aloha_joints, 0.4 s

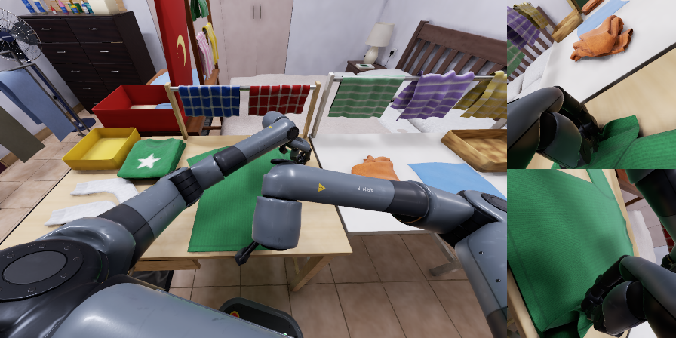R joints 66 35 -64 129 -138 106 -131, 354 8 851, 12 -42 -90, 81 57 -16, 0, tips 16 50 119, 24 54 124, 6 57 125, -13 51 121. L joints 53 21 -41 74 62 -64 -20, 666 -25 796, 2 -3 -100, -44 90 -4, 0, tips 17 -47 119, 25 -60 124, 6 -58 122, -14 -58 121. Torso joints 550. Base. Head 15 47. Camera 127 20 1305, 66 18 -73, 26 -97 0
[0.929, 0.365, -0.715, 1.290, 1.087, -1.117, -0.353, 0.00, 0.017, -0.047, 0.119, 0.025, -0.060, 0.124, 0.006, -0.058, 0.122, -0.014, -0.058, 0.121, 1.159, 0.618, -1.123, 2.259, -2.405, 1.849, -2.281, 0.00, 0.016, 0.050, 0.119, 0.024, 0.054, 0.124, 0.006, 0.057, 0.125, -0.013, 0.051, 0.121, 0.550, 0.000, 0.000, 0.000, 0.262, 0.821]

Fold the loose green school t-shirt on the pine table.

[0.922, 0.371, -0.714, 1.301, 1.087, -1.120, -0.351, 0.00, 0.021, -0.069, 0.108, 0.023, -0.041, 0.116, 0.006, -0.051, 0.120, -0.014, -0.056, 0.121, 1.159, 0.618, -1.123, 2.258, -2.404, 1.848, -2.282, 0.00, 0.021, 0.070, 0.108, 0.023, 0.037, 0.116, 0.006, 0.047, 0.120, -0.013, 0.051, 0.121, 0.550, 0.000, 0.000, 0.000, 0.262, 0.821]
